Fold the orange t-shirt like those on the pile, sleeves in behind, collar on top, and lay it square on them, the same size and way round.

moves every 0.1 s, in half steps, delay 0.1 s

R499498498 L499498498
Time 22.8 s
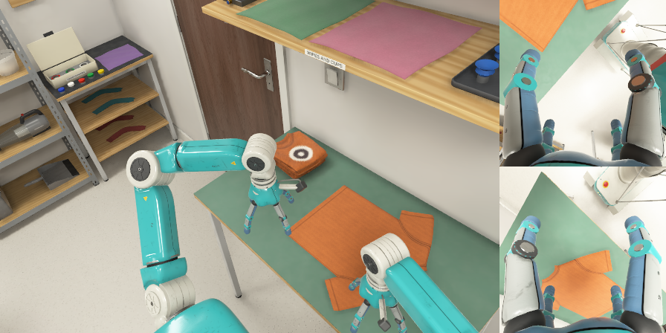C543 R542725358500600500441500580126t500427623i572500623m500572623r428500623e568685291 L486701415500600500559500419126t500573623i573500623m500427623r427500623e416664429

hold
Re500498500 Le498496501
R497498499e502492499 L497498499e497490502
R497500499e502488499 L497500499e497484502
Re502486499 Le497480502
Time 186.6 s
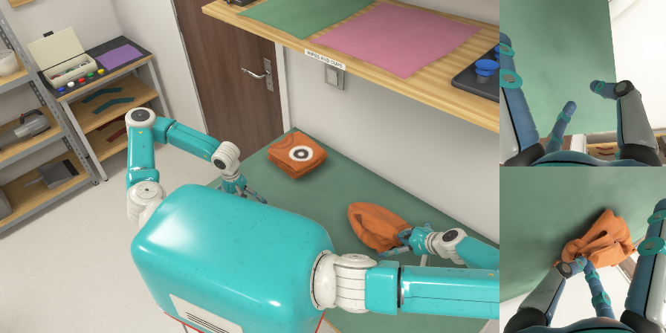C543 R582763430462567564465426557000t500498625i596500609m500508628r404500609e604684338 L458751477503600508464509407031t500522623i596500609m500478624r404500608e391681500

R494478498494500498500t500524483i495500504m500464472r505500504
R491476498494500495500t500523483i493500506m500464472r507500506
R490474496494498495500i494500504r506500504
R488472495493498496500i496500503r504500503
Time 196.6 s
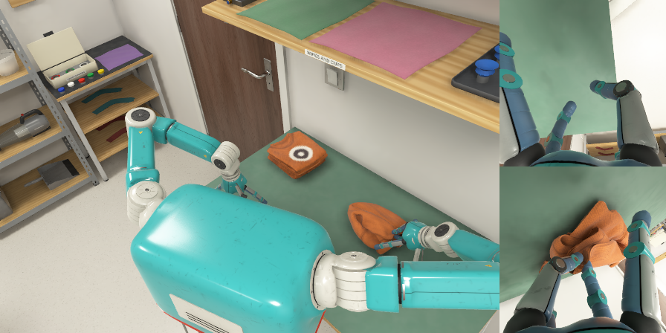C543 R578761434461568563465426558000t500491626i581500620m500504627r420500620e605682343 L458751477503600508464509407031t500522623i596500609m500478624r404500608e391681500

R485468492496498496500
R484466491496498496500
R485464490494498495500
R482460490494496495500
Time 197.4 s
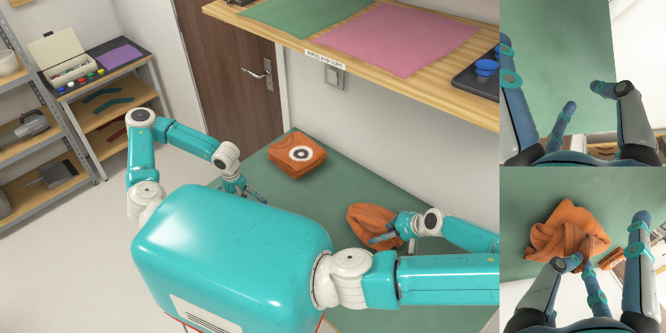C543 R570746430464576554458435563000t500491626i581500620m500504627r420500620e603670340 L458750477503600508464509407031t500522623i596500609m500478624r404500608e391681500

R462458498491496495500
R459458501493494493500
R458460503494494495500
R458466503493496496500
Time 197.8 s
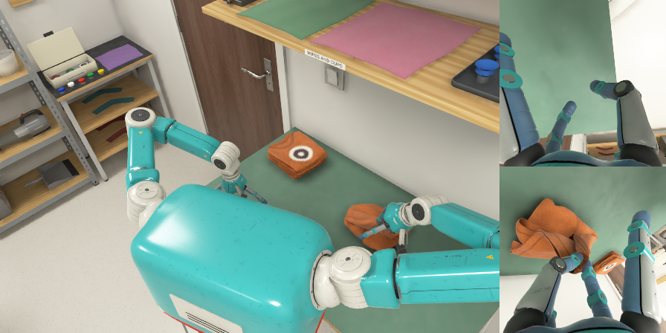C543 R563739430466580549453440565000t500491626i581500620m500504627r420500620e602668340 L458751477503600508464509407031t500522623i596500609m500478624r404500608e391681500

R458470503493498496500
R461472505494498495500
R461474508496496496500
R461476508494496498500
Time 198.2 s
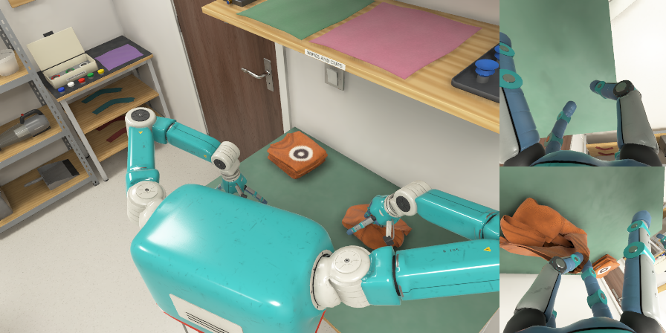C543 R554733431468583545450445567000t500491626i581500620m500504627r420500620e602665345 L458751477503600508464509407031t500522623i596500609m500478624r404500608e391681500

R462480509494498498500
R465482509496498496500
R468486509497498497500
R475488507499498499500
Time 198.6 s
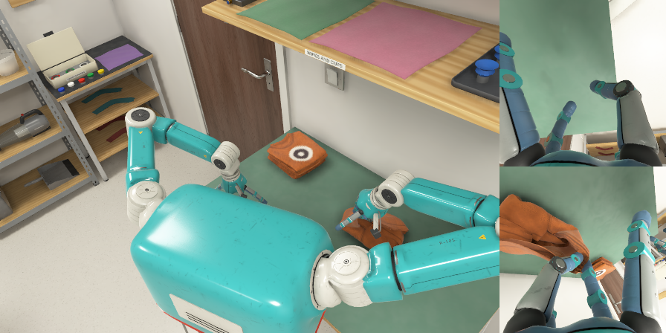C543 R546729434469586541447449568000t500491626i581500620m500504627r419500620e602662355 L458751477503600508464509407031t500522623i596500609m500478624r404500608e391681500

R481490507499498499500
R487494502
R494496500
hold
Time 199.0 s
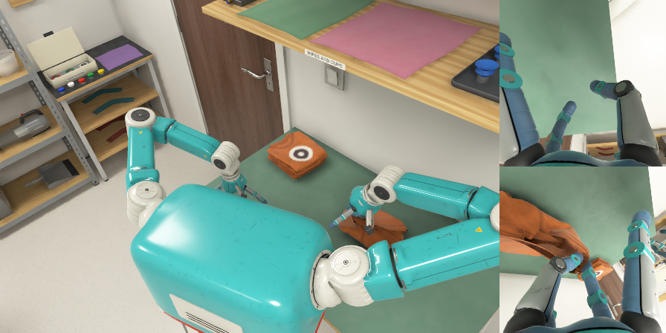C543 R543728435469586540446450568000t500491626i581500620m500504627r419500620e602662358 L458751477503600508464509407031t500522623i596500609m500478624r404500608e391681500

hold
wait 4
R492500503497498497500
R481502510496494496500
R473504516494490495500
